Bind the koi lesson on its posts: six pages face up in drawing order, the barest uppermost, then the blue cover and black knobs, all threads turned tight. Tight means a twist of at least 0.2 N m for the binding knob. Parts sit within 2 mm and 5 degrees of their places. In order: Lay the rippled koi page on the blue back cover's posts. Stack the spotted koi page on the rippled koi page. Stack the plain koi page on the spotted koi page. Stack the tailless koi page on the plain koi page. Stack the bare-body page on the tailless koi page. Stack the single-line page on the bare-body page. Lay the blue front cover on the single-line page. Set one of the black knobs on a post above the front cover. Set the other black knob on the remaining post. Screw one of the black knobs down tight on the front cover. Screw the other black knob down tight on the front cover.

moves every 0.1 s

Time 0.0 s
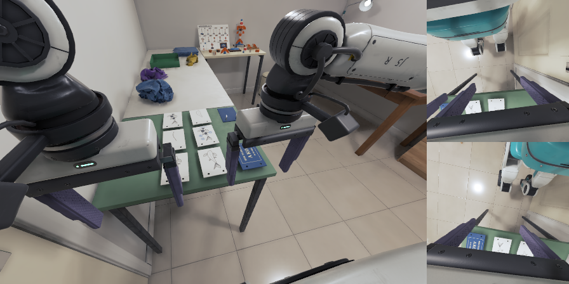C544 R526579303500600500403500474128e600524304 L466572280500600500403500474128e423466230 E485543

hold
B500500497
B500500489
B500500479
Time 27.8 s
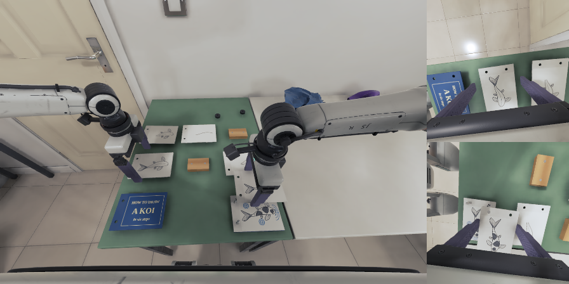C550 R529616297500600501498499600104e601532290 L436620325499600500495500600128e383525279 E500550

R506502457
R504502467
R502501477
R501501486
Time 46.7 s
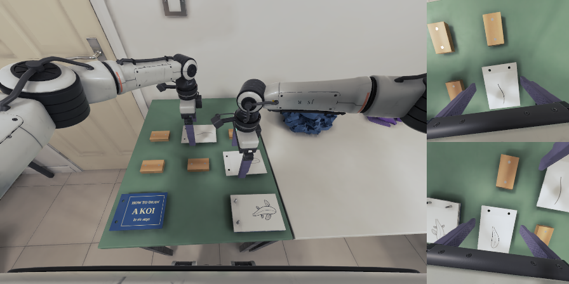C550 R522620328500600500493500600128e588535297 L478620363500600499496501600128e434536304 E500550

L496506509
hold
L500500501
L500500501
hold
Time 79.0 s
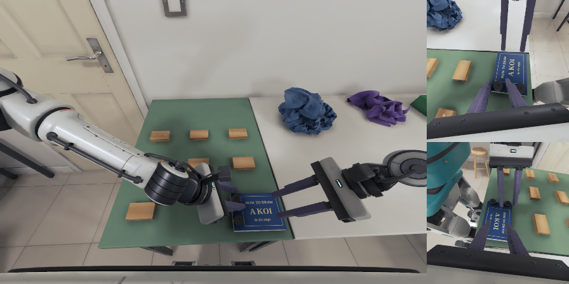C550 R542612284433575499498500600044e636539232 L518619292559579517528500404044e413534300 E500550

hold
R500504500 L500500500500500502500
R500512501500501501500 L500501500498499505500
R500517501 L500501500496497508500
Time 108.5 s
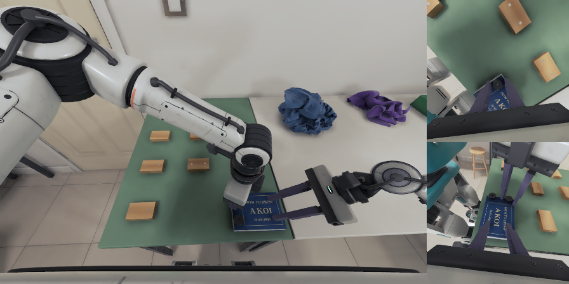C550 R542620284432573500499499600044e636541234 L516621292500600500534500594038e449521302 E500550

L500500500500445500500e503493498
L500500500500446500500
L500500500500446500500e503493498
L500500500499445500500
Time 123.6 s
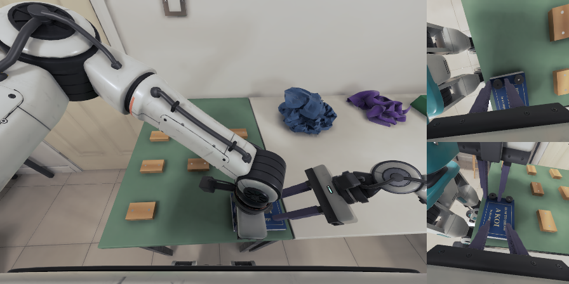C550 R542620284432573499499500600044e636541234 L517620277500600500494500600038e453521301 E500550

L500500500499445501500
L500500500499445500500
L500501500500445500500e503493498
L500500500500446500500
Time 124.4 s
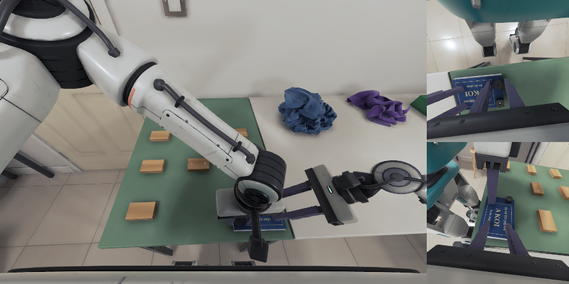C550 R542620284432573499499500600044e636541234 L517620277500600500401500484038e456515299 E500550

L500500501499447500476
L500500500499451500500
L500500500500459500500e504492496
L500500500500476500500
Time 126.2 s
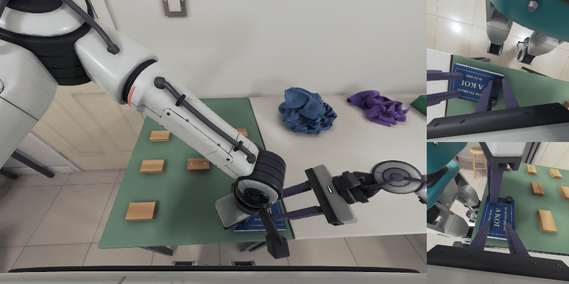C550 R542620284432573499499500600044e636541234 L517620277500600500405500469024e456514298 E500550

L500501499500555500500
L500501499500555500500e498507502
L500501499500556500500
L500501499499556500500
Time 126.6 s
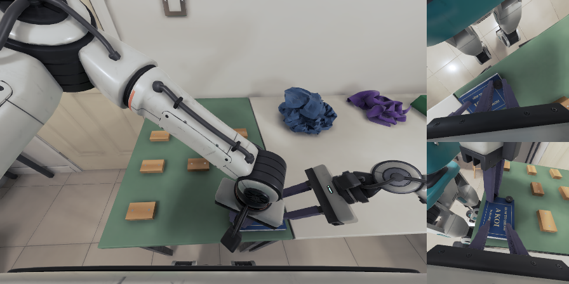C550 R542620284432573499499500600044e636541234 L517620277500600500413500550024e455517300 E500550

L500501499499555500500e498506502
L500501499500555500500
L500501499500555500500
L500501499500555500500e500505501
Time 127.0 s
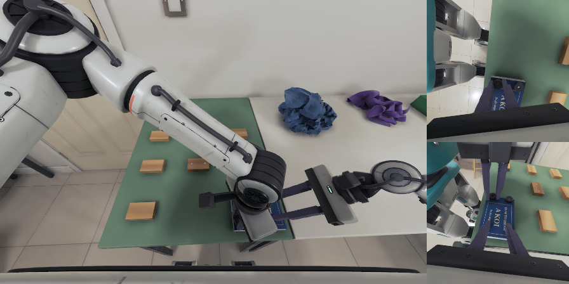C550 R542620284432573499498500600044e636541234 L517620277500600500479500598024e453520301 E500550

L500501499500556500500
L500501500500556500500
L500501500500555500500e499504501
L500501500500555500500
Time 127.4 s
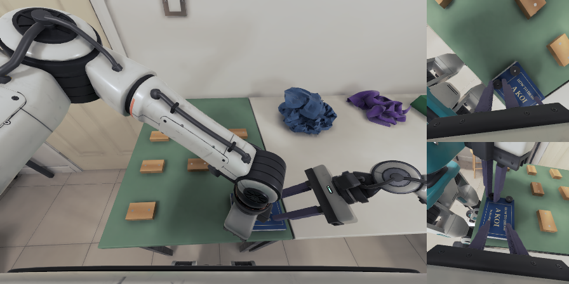C550 R542620284432573499498500600044e636541235 L517620277500600500559500581024e453522301 E500550

L500501500500555500500
L500501500500555500500e501503500
L500501500500554500500
L500501500500554500500
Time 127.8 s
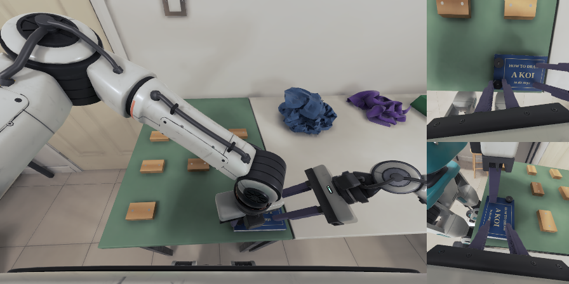C550 R542620284432573499499500600044e636541235 L517620277500600500599500510024e452523302 E500550

L500501500500555500500e501503500
L500501500500555500500
L500501500500555500500
L500501500500555500500e501503500
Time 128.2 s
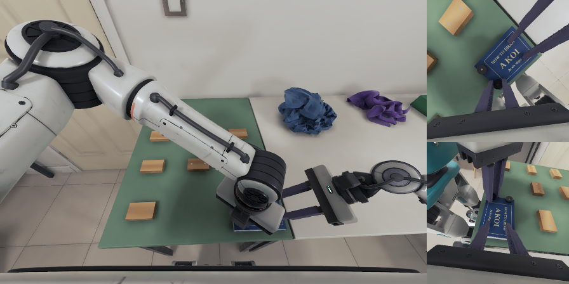C550 R542620284432573499498500600044e636541235 L517620277500600500574500433024e452525302 E500550

L500501500500554500500
L500501500500552500514
L500501500500541500500
L500501500500527500500e500499500
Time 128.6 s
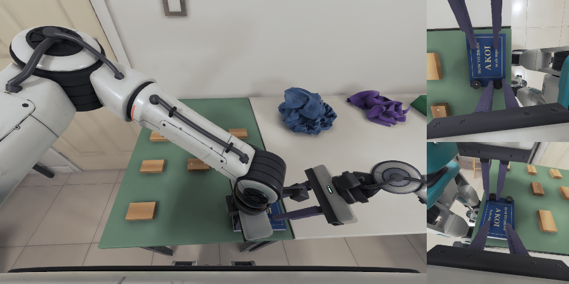C550 R542620284432573499498500600044e636541235 L517621277500600500509500400024e451526302 E500550

L500501500500510500500
L501501500500496500500
L501500500500486500500
L500500500500477500500
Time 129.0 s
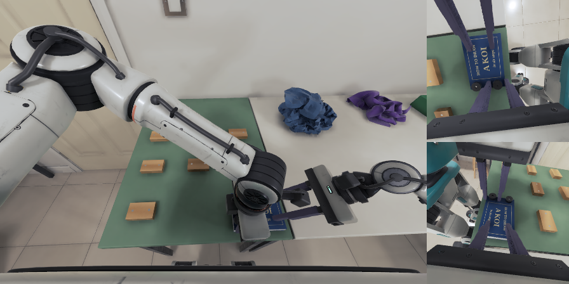C550 R542620284432573499499500600044e636541235 L517621276500600500509500400038e452526302 E500550

L500500500500464500500
L500500501500452500500e502498499
L501500501500446500500
L501500500500445500500e502496499
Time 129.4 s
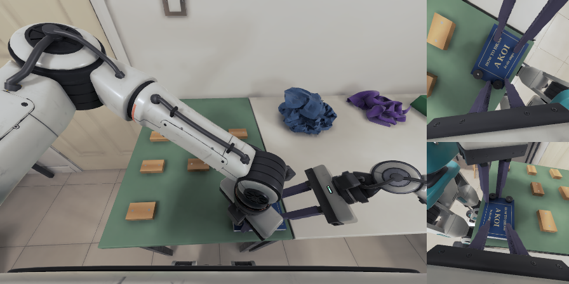C550 R542620284432573499499500600044e636541235 L517621276500600500569500428038e452525302 E500550

L500500500500445500500
L500500501500446500500
L500500501500446500500e501495499
L500500501500445501500
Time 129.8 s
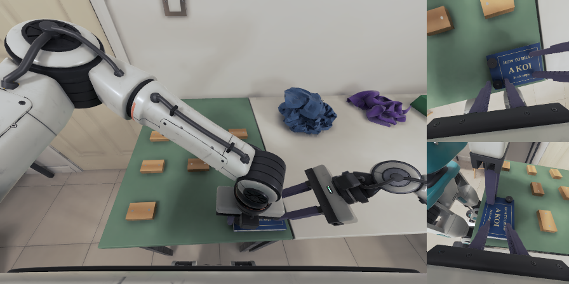C550 R542620284432573499499500600044e636541234 L517621276500600500600500503038e452524302 E500550

L500500500500445501500
L500501500500445500500e502497499
L500501500500446500500
L500500500500446500500
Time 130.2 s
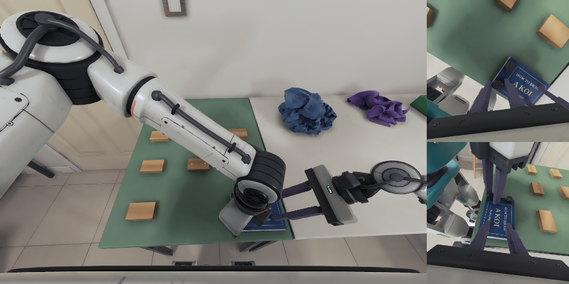C550 R542620284432573499499500600044e636542235 L517621277500600500565500576038e453522301 E500550

L500500500500445500500e503495498
L500500500500445500500
L501500500500446500500
L500500501500446501500e504495498
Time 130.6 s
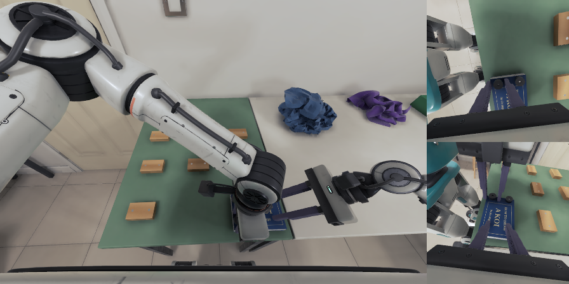C550 R542620284432573499499500600044e636541235 L517621276500600500487500599038e453521301 E500550

L500500501500445501500
L500500500500445500500
L500500500500445499500e502494498
L500500500500445500500
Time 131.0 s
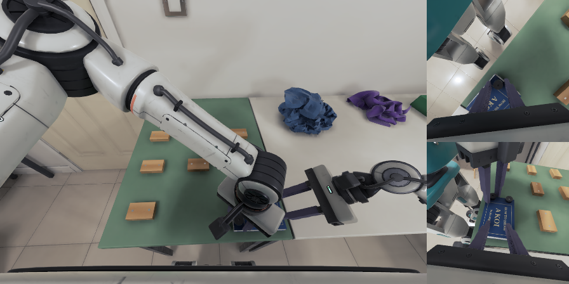C550 R542620284432573499499500600044e636541235 L517621276500600500417500556038e455518300 E500550

L500500500500446500500
L500501500500446500500e503493497
L500501500500445500500
L501500501500447500476
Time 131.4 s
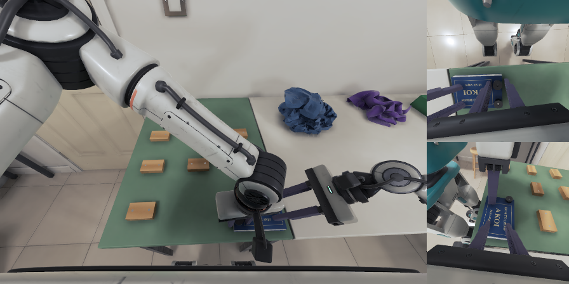C550 R542620284432573499499500600044e636541234 L516621276499600500403500477038e456515299 E500550

L501499501500455500500e503493497
L500500500500466500500
L500500500500481500500
hold
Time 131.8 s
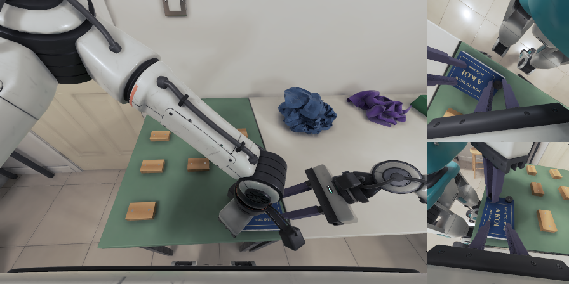C550 R542620284432573499499500600044e636541234 L517620277500600500427500431024e457513298 E500550

hold
hold
hold
L500500500500523500500
L500501500500546500500e497506503
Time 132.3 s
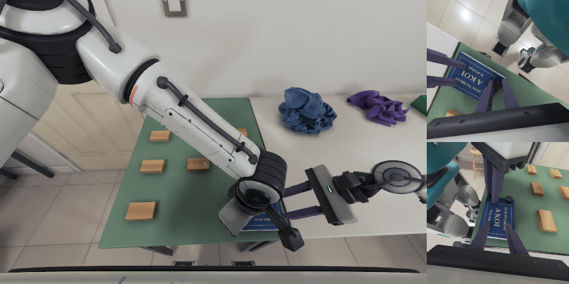C550 R542620284432573499499500600044e636541234 L517620277500600500419500442024e457514298 E500550

L500501500499554500500
L500501500499555500500
L500501500499555500500e498506502
L500501500500555500500
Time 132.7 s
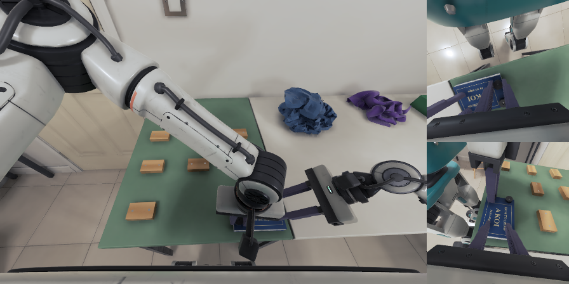C550 R542620284432573499499500600044e636541234 L517621276500600500402500521024e455517299 E500550

L500501500500554500500
L501501500499554500500
L501501500499555500500e498505502
L501501500499555500500
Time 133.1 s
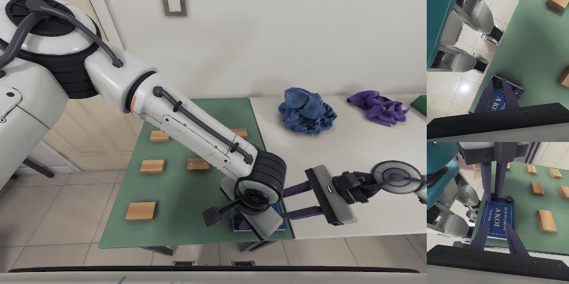C550 R542620284432573499499500600044e636541235 L517621277500600500450500587024e454519300 E500550

L501501500500555500500
L501501500499555499500e498504501
L501501500499555500500
L501501500500554500500
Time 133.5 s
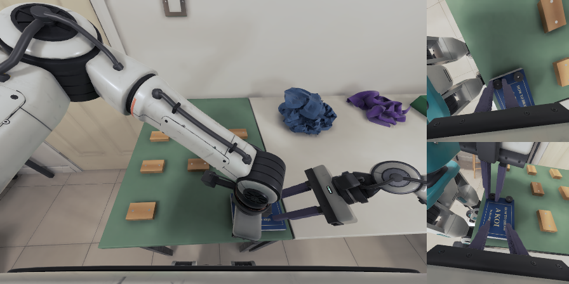C550 R542620284432573499499500600044e636542235 L516621277500600500531500595024e454521301 E500550

L501501499500554500500
L501501499499555500500e498503501
L501501499499555500500
L501501499500555500500
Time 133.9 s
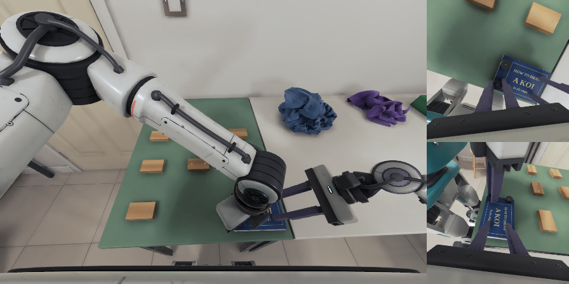C550 R542620284432573499499500600044e636541235 L517621277500600500591500541024e453523302 E500550

L501501499500555500500e499503501
L500501499500555500500
L500501499500554500500
L500501499500554500500e498502501
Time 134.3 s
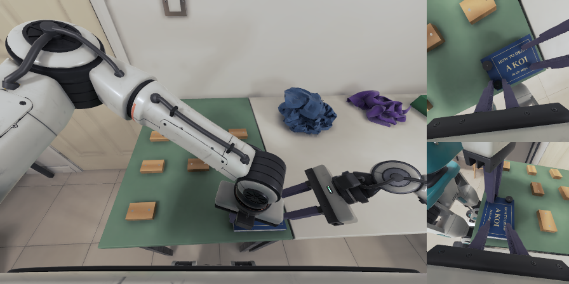C550 R542620284432573499498500600044e636541234 L517621277500600500592500460024e452525302 E500550

L500501499500555500500
L500501499500555500500e500501500
L500501499500555500500
L500501500500553500514
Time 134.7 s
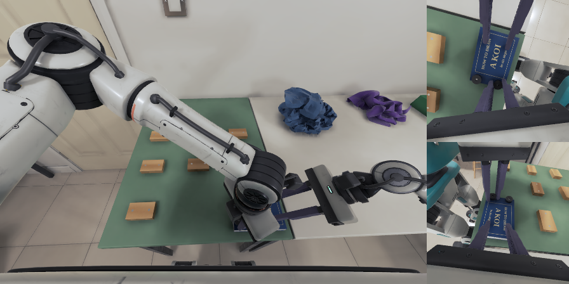C550 R542620284432573499498500600044e636541234 L517621277500600500531500405024e452525302 E500550

L500501500500541500500e500500500
L500501500500526500500
L500501500500510500500
L500501500500496500500
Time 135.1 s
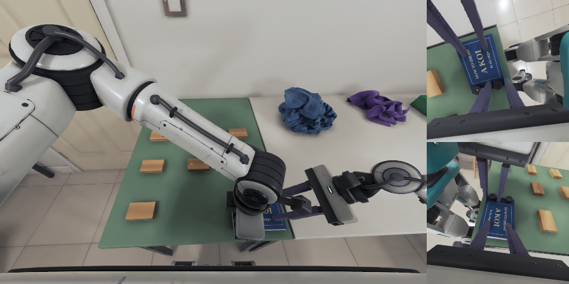C550 R542620284432573499498500600044e636541235 L517621276500600500489500401038e452526302 E500550

L500500500500486500500
L500500500500477500500
L500500501500464500500
L500500501500452500500e502497499
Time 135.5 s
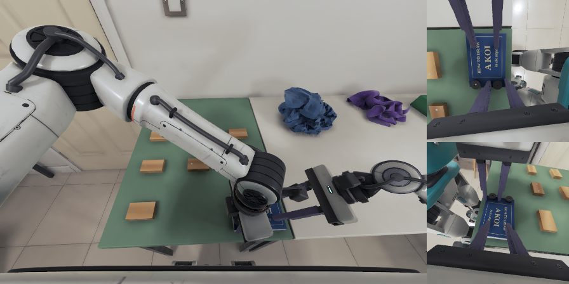C550 R542620284432573499498500600044e636541235 L517621276500600500525500403038e452526302 E500550

L501500501500446500500
L501500500500445500500
L500500500500445500500e500498500
L500500500500446500500
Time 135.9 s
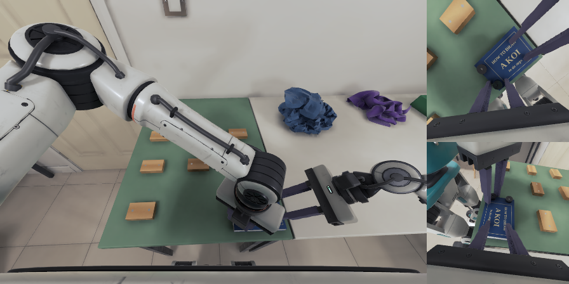C550 R542620284432573499498500600044e636541235 L517621276500600500588500453038e452525302 E500550

L500500500500446500500e502497499
L500501500499445500500
L500500501499445500500e500494499
L500500501500445500500
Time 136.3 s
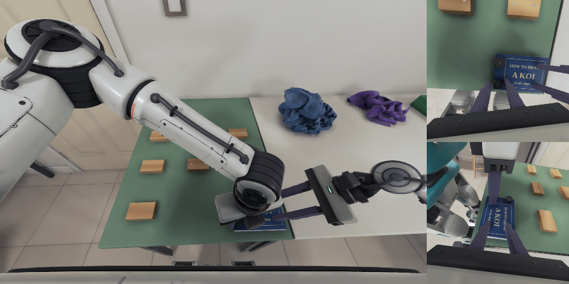C550 R542620284432573499498500600044e636541234 L517621276501600499594500534038e452523302 E500550

L500500500500446501500
L500500500500446500500
L500500500500445500500e501495499
L500501500500445500500
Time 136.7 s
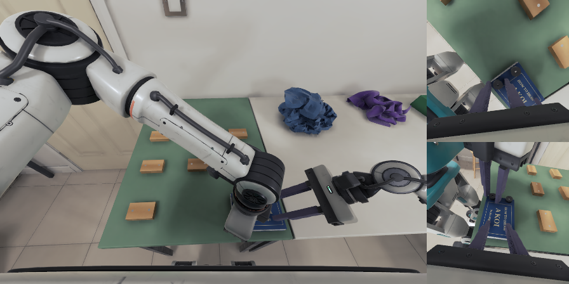C550 R542620284432573499499500600044e636541235 L516621276500600500538500593038e453522301 E500550

L501500500499445500500
L500500500499446500500e501496499
L500500501500446500500
L500500500500445501500e504494498
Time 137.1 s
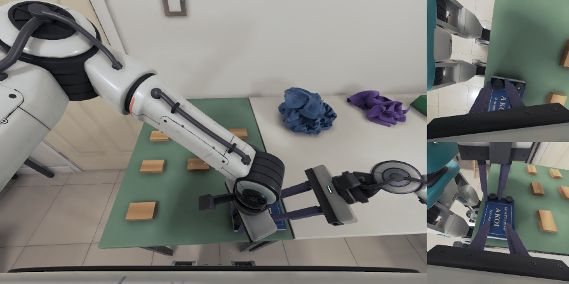C550 R542620284432573499499500600044e636541235 L517621276501600500457500590038e453520301 E500550

L500500500499445500500
L500501501500445500500
L500501501500445500500e503494498
L501500500499446500500
